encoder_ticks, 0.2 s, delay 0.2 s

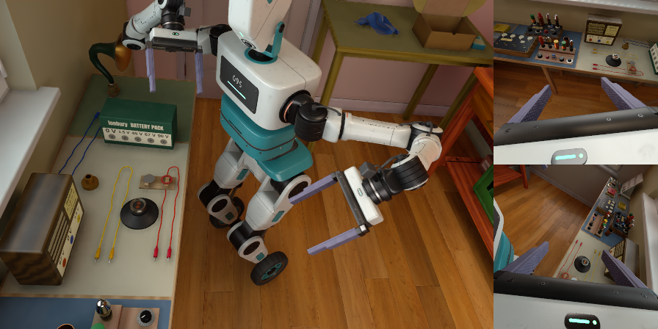R joints 80 40 -29 134 -80 89 13, 333 -40 390, 32 71 -63, 95 -25 20, 128. L joints 84 135 -61 114 -43 74 -31, 281 490 338, 67 -33 -66, -31 -94 14, 120. Torso joints 324. Base. Camera 746 787 1081, -45 -51 -73, -82 56 11
2962,2505,1714,3575,1133,3058,2200,128,3004,3583,1354,3345,1556,2887,1701,120,324,0,0,2048

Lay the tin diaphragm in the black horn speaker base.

2961,2505,1714,3575,1133,3058,2200,128,3015,3544,1293,3473,1539,2805,1677,55,324,0,0,2048
